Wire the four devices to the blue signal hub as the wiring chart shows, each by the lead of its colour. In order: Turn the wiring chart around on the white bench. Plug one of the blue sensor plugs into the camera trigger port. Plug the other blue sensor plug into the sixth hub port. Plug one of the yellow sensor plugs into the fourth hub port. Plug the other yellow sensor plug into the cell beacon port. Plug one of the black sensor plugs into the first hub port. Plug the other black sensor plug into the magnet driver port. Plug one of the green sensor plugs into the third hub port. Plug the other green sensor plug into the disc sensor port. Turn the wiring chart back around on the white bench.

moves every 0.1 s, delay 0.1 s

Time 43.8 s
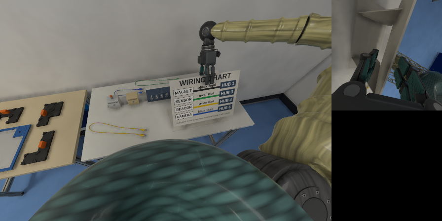C557 R563618382511587451519450416050e649539339 E486557

hold
hold
R499499500500500500460
R499499500500500500460
R499499500500500500460
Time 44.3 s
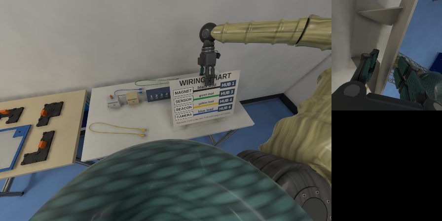C557 R563618381511587451519450416040e649539338 E486557

R499499500500500500471
hold
hold
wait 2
R500497499
R500493499
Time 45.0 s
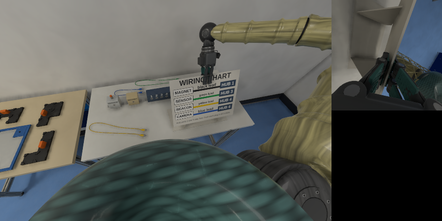C557 R563618381511587451519450416003e649539338 E486557

R502487498500501500500e505500495
R504484497500503500500e508501492
R511484494500506500500e515504485
R517486490501510500500e522508477
R524491486501513500500e527511470
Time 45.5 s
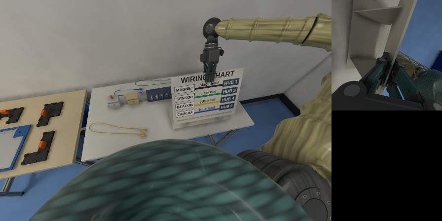C557 R566613380509587452515451414003e653540334 E486557

R528496484500515500500
R530498484499516501500
R530499484499517501500
R530499484499517500500
R530499483499516500500
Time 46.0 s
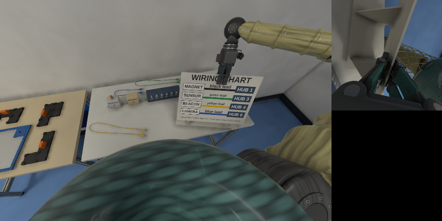C557 R581611372494588452490452413003e669550315 E486557

R529498484499516500500
R529499486499517500500
R528499488499516500500
R528499488499516501500
R528498489499516501500
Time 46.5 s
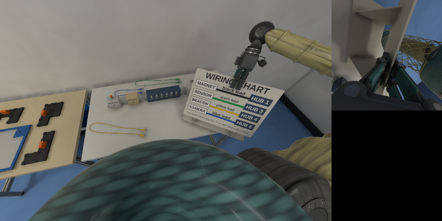C557 R597611364480587456463451421003e680566293 E486557

R527499490499517500500
R526499492500517500500
R525499495500516500500
R524498497500516500500
R523498498499516500500
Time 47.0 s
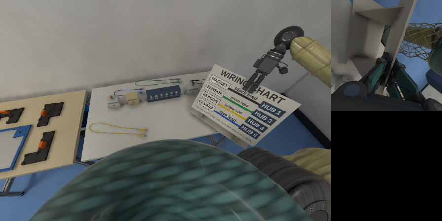C557 R611611359467587464442451434003e684583274 E486557

R523499499500516501500
R522499501500516501500
R521498502500517500500
R520498504500517500500
R519499506500516500500
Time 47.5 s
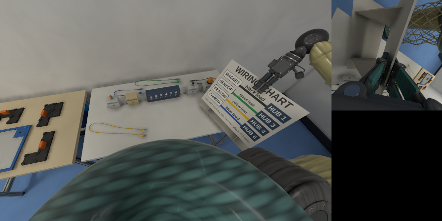C557 R624611359457587475425451456003e683593262 E486557

R518498508500516499500
R517498509500516499500
R516498509500516500500
R516499509500516501500
R515500509500516501500
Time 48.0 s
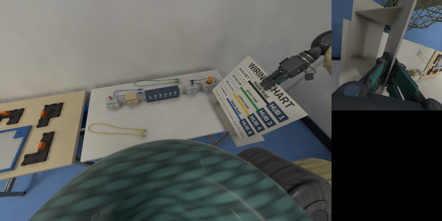C557 R634611363452587491414451484003e679598256 E486557

R512503507500513501500
R508506505500510501500
R504510503500506501500
R500512501500503500500
R498510500
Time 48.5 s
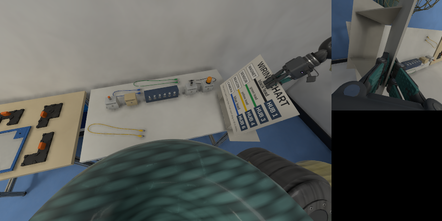C557 R639614367450587502413450503003e676601251 E486557

R496506499
R496503499
R496501499
hold
R497500500
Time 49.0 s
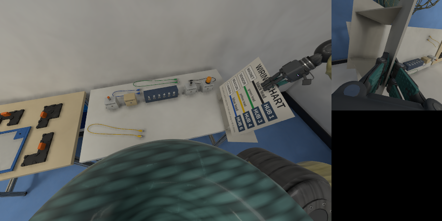C557 R638619366450587502413450504003e675601249 E486557

hold
hold
R498501500500500500534
R498501500
hold
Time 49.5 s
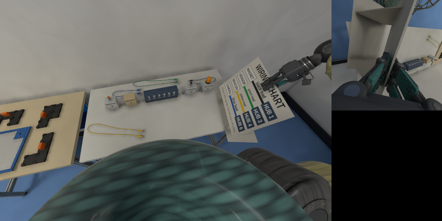C557 R637619366450587502413450504003e675601250 E486557

hold
hold
hold
R501498500
R503495500
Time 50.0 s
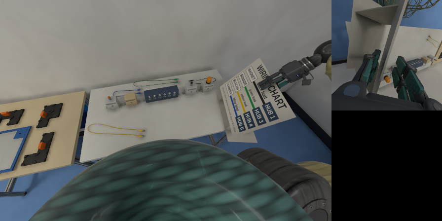C557 R638619367450587502413450504040e676601250 E486557

R507488500
R512481500e500501505
R514475500
R514473500
R507470501502499498488
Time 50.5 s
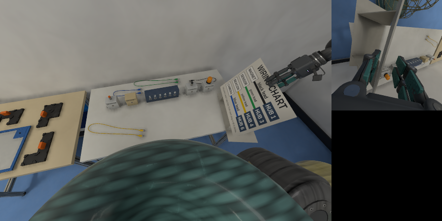C557 R645610367450587503414450504040e678600252 E486557

R495468503505497496500
R482464506507494494500
R472461507508492492500
R465460508509492491500
R462460508510492491500
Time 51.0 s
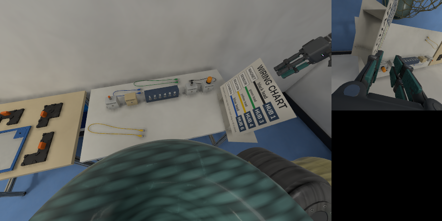C557 R642594369455589507410456495028e678594259 E486557

R460463508510491492500
R457470509509490493500
R453480511508490494500
R449490512507491496500
R447497512507491498500
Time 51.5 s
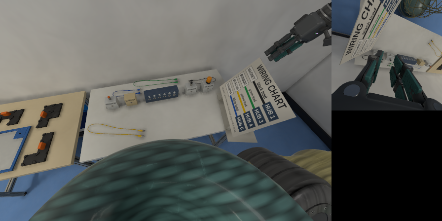C557 R618575374469593517408474471028e677582272 E486557

R447500512507490498500
R448501513506490498500
R449501514506490498500
R450501514507490498500
R451502514507491498500
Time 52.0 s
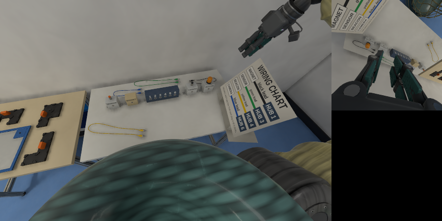C557 R592573381471593523414485452028e678568286 E486557

R452502513506491498500
R454503514506490498500
R455503515506490498500
R456503515506491498500
R453502514507491497500
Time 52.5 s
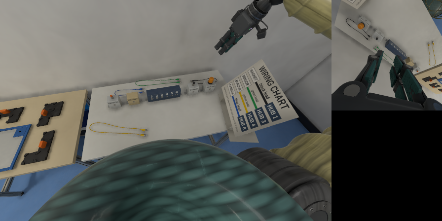C557 R571573389472592528422495437028e677553303 E486557

R448500512507491497500
R444499511506490497500
R444499512506490496500
R445500513507491496500e468475535
R447500513507491496500e467478534
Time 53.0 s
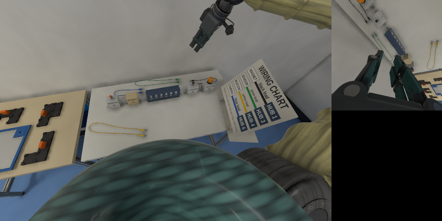C557 R540573396473590533436509424028e660534322 E486557

R451502513506491497500e464479533
R454506513506491497500e463481531
R455514512505490496500e464486530
R457524511505490496500e466492528
R462532509504491496500e468499527
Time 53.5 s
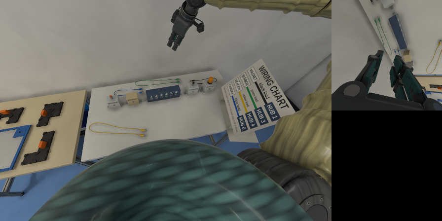C557 R513577403475589538452523415028e640523340 E486557

R466538508503491496500e469504527
R468541509503490496500e468506526
R467542510503490496500e467508526
R466541509503490496500e466509525
R466541508503490496500e463511525
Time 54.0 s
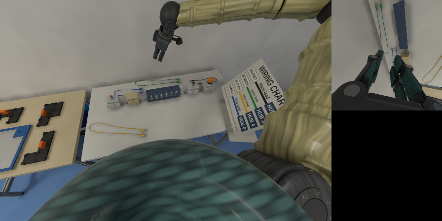C557 R494596408475589539470531410028e622524355 E486557

R467542508503491496500e463512524
R468541509503491496500e461514523
R467541509503490496500e462515521
R467541509503490496500e461517520
R467541509503490496500e459519519
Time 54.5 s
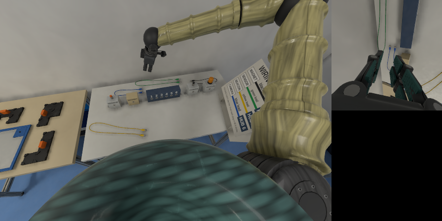C557 R475619412476589538490537408028e601530368 E486557

R467541509503490496500e460519517
R468541509503491496500e460520515
R470539509503491496500e462520513
R475532507503493497500e468518510
R483522505502495498500e478512506
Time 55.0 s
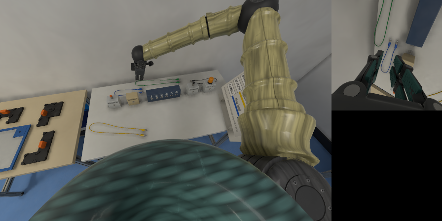C557 R458640416477590538511541409028e579540376 E486557

R491512504501497499500e488508503
R497505502501499500500
hold
hold
hold
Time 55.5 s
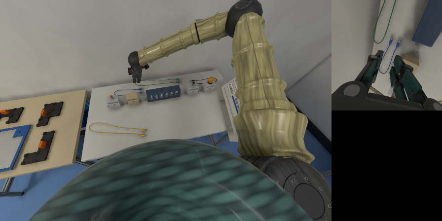C557 R452647418477589539516543411028e573543378 E486557

hold
hold
R501500501
R501500501
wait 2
R499505502498500499500
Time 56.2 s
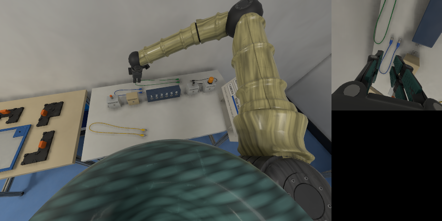C557 R453647418476589539516543411028e573543378 E486557

R498512505496500498500
R496522510493500496500
R494529515491500494500e477522506
R493535517489500493500e474528506
R493537518488500493500e472531505
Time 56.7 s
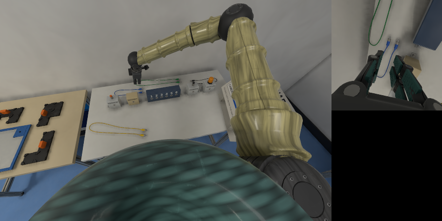C557 R451655423482594530518533407028e567549380 E486557

R493537519489500493500e469535504
R493536519489500493500e467535502
R493536517489500493500e466536500
R493532516490500494500e465534498
R495524511493500495500e473527497
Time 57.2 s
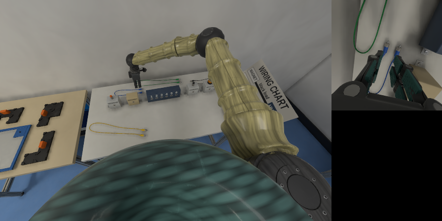C557 R448674432493599510521511403028e549568381 E486557

R497514508496501497500
hold
R500501501
hold
hold
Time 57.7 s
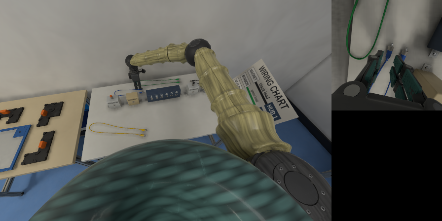C557 R446683436500600499520500402028e541577380 E486557

hold
hold
R500501499
R500502499
R499504500
R499504500
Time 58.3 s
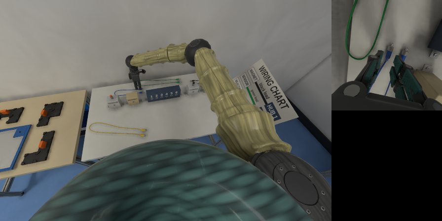C557 R446684436500600500520500402028e541577380 E486557

R500504499
R501504500
R500504500
R500504500
R500504500
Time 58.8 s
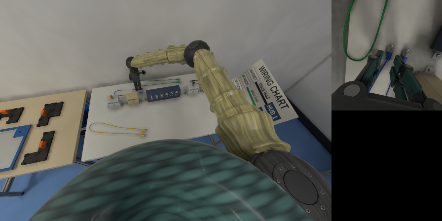C557 R446686436500600500520500402028e540578380 E486557

R500504500
R500503500
R500503500
R499504500
R499505499
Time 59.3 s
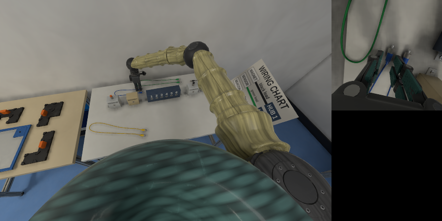C557 R446689436500600500520500402028e540579380 E486557

R500504499
R500504500
R500504500
R499505499
R499504499
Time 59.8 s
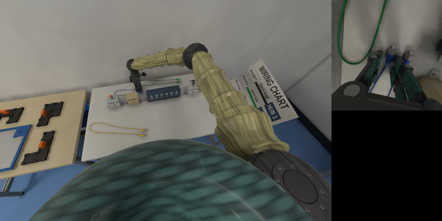C557 R446691436500600500520500402028e539581380 E486557

R500500500
R500500500
hold
hold
hold
hold
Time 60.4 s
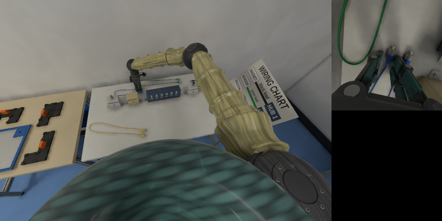C557 R446691436500600500520500402028e539581380 E486557

R499500499
R499499499500499500500
hold
R500499499500500499500
hold
hold
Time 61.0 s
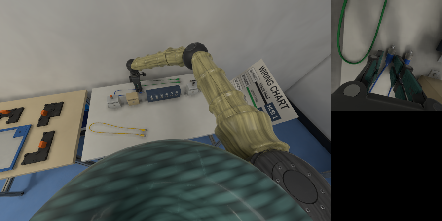C557 R446691436500600500521500402028e538580380 E486557

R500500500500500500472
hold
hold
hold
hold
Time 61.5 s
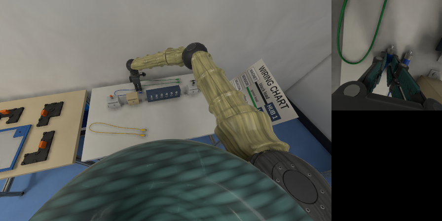C557 R446691436501600500521500402012e538580380 E486557

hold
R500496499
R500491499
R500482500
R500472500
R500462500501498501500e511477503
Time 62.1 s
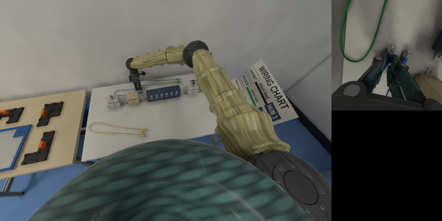C557 R446687436500600500521500402013e539577380 E486557

R501456499502495501500e516475503
R502452500504490502500e520471502
R502451499506484503500
R504453498509479503500
R504454498511476503500e529466498
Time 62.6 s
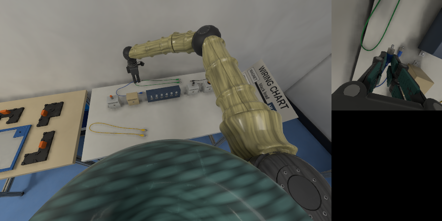C557 R447664436497600507535507407012e548562381 E486557

R504455498513475503500e530470497
R504456498514474502500e530470495
R504455497514474501500e527469494
R504455497515475500500e526470493
R504455498516476498500e524472492
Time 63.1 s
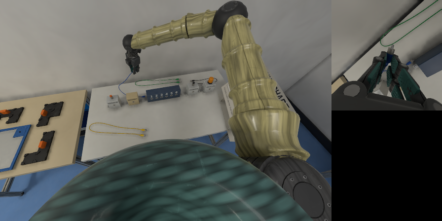C557 R449639434485595527572529437012e564544379 E486557

R504455498517476497500e522473491
R504455498517476496500e521470489
R504455498518477496500e521471488
R504455497518478495500e520473488
R504455497519479493500e518473487
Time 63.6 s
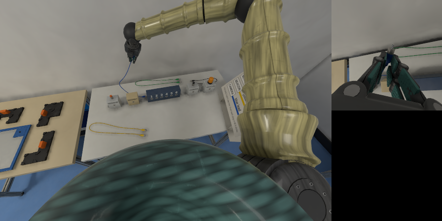C557 R451615433473584547592537487012e576528374 E486557

R503455498517481493500e515474487
R503458499515484494500e514476487
R502459499511489496500e511478488
R501462499507494497500e507480489
R500467500504497498500e504484491
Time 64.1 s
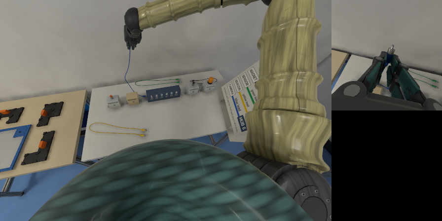C557 R453591432465572560594524526012e584515367 E486557

R500472500e503488493
R500481500
R499487500
R499494500
hold
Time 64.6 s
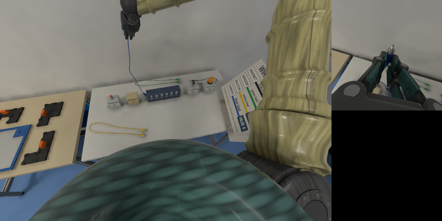C557 R453578432464570561593521529012e585508363 E486557

hold
hold
hold
hold
R499496499
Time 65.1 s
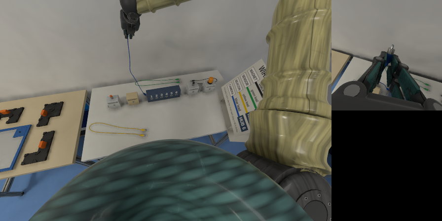C557 R453577432464570561593522529012e585508363 E486557

R499491499
R500484499
R500478499e503494496
R501470499e504492494
R502466498e504488492
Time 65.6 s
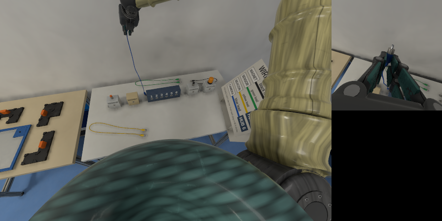C557 R453571432464570561593522529012e586506362 E486557

R505460492e508484488
R510457483e514482484
R517461473e521482481
R523468466e527484480
R527480461e531488480
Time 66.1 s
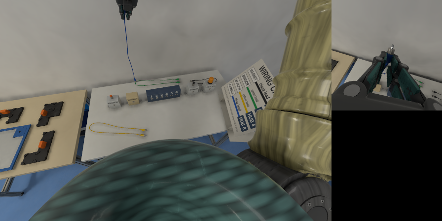C557 R458551425464570562593522529012e593497354 E486557

R529491459500500499500e532492480
R529498457e532495480
R528500456499501499500e531497480
R529503456498501498500e530499481
R529507457497500497500e528501482
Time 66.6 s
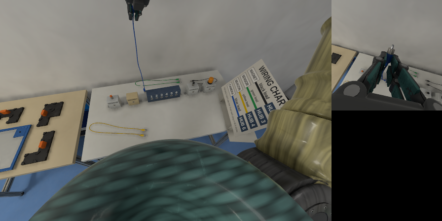C557 R473545403465570562593521529012e610493343 E486557

R528514458494500496500e525502485
R528521459491500495500e521503487
R527528460489500493500e518505491
R526532461487500492500e514507495
R522533466487501492500e509506498
